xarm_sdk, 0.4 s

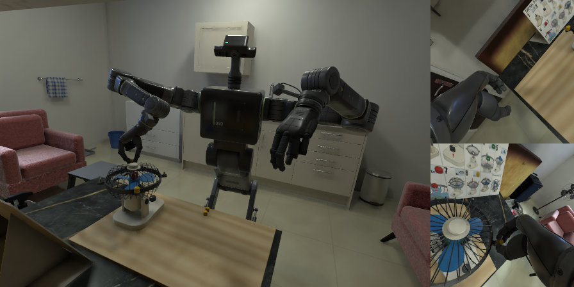R 412 -284 954, -2 4 -100, 44 -90 -5, 7, tips 14 35 124, 23 57 125, 6 58 125, -10 43 56, -22 42 51. L 539 259 1082, 0 -1 -100, -91 42 0, 36, tips 15 -21 125, 23 -72 125, 6 -72 126, -10 -40 66, -21 -39 59. Base. Camera 1086 239 1267, -92 -27 -28, -30 95 6
right.set_servo_cartesian([411.8, -284.3, 954.0, -177.3, -0.3, 26.1])
right.set_gripper_position(66)
right.move_thumb(14.3, 34.9, 124.0)
right.move_index(23.1, 56.8, 124.9)
right.move_middle(5.7, 57.8, 125.1)
right.move_ring(-10.2, 42.6, 56.0)
right.move_little(-21.8, 41.6, 50.7)
left.set_servo_cartesian([539.0, 258.7, 1081.7, -180.0, -0.4, -114.7])
left.set_gripper_position(319)
left.move_thumb(14.7, -21.3, 124.6)
left.move_index(23.3, -72.3, 125.3)
left.move_middle(6.5, -72.4, 125.6)
left.move_ring(-9.8, -40.5, 65.8)
left.move_little(-21.0, -39.5, 59.1)
base.move(0.0, 0.0, 0.0)

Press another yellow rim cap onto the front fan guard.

right.set_servo_cartesian([411.8, -284.9, 948.2, -177.3, 0.0, 26.1])
right.set_gripper_position(0)
right.move_thumb(15.5, 46.2, 120.5)
right.move_index(21.8, 50.2, 122.4)
right.move_middle(5.6, 52.1, 122.7)
right.move_ring(-10.5, 42.1, 55.8)
right.move_little(-21.4, 41.7, 50.6)
left.set_servo_cartesian([539.0, 258.7, 1081.6, -179.9, -0.4, -114.7])
left.set_gripper_position(318)
left.move_thumb(14.8, -21.2, 124.7)
left.move_index(23.3, -72.2, 125.3)
left.move_ring(-9.8, -40.5, 65.5)
left.move_little(-20.7, -39.4, 59.1)
base.move(0.0, -0.1, 0.0)
